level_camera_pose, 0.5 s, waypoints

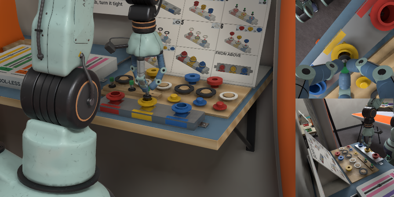R -24 495 1198, 0 100 0, 28 0 96, 8, tips 0 -11 146, 10 6 147, -12 7 146. Camera 1431, -2 41 91, 100 4 0
R494624550500600500528500596008t500500500i500500500m500500500

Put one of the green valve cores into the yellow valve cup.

R494628550500600500528500596000t500508496i489494494m511494494
